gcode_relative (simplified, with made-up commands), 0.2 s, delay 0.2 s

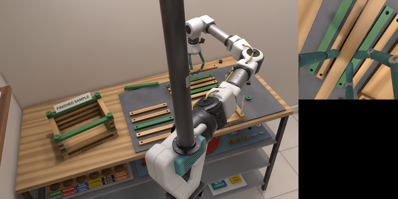R 441 -647 132, 1 -1 -100, -85 53 -1, 24, tips 0 -26 199, 15 9 198, -8 8 199. Base. Camera -364 437 1144, 56 -50 -66, -73 -68 -11

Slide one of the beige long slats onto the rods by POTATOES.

G91 G1 X-36.2 Y21.9 Z22.0 A0.0 B0.0 C0.0 S8.6
